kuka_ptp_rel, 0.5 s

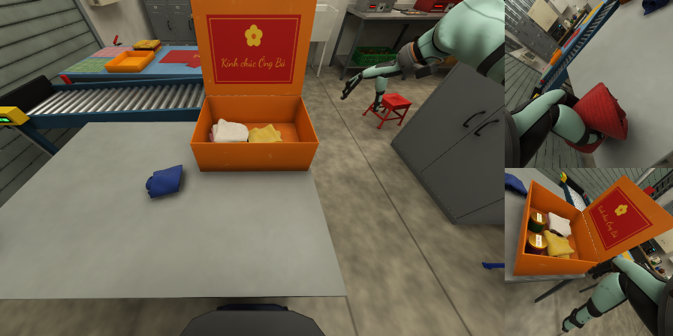R joints 102 72 -74 65 137 -77 -6, 668 -306 222, 0 0 -100, 74 67 0, 81, tips 13 -8 104, 18 86 105, 3 87 106. L joints 116 140 -126 83 143 -52 -36, 292 696 73, 0 1 -100, -100 -6 0, 16, tips 13 -20 105, 18 -49 106, 4 -49 105. Torso joints 149. Base. Head 0 36. Camera 211 1 474, 64 0 -77, 0 -100 0

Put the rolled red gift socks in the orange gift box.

L: PTP_REL {A1 -2.07, A2 0.10, A3 3.70, A4 0.50, A5 0.14, A6 -2.05, A7 2.20}
L: GRIP(0.7)
